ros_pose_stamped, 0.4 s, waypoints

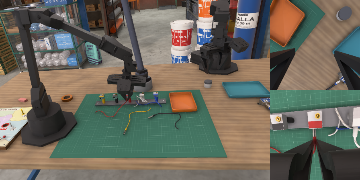R 130 -151 50, -16 -5 -99, 55 83 -13, 4. L 281 179 141, -4 -3 -100, -4 100 -3, 66. Camera 812 -440 484, -79 38 -47, 48 87 -9
right_pose: {position: {x: 0.1296, y: -0.1514, z: 0.0500}, orientation: {x: -0.290, y: -0.953, z: 0.047, w: 0.070}}
right_gripper: {position: 0.0043}
left_pose: {position: {x: 0.2815, y: 0.1789, z: 0.1407}, orientation: {x: 0.018, y: -1.000, z: 0.014, w: 0.018}}
left_gripper: {position: 0.0660}

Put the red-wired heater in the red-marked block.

right_pose: {position: {x: 0.1208, y: -0.1467, z: 0.0500}, orientation: {x: -0.294, y: -0.952, z: 0.045, w: 0.069}}
right_gripper: {position: 0.0000}
left_pose: {position: {x: 0.2814, y: 0.1784, z: 0.1399}, orientation: {x: 0.014, y: -1.000, z: 0.007, w: 0.020}}
